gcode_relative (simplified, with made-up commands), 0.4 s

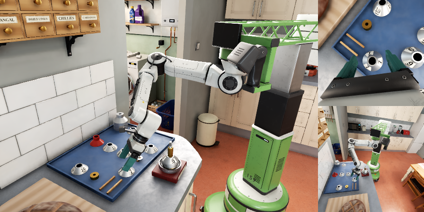R 843 -87 65, 53 -13 -84, -24 -97 0, 83. Base. Camera 1120 692 689, -46 -79 -40, -87 50 1

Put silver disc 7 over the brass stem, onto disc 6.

G91 G1 X0.5 Y-0.3 Z-8.1
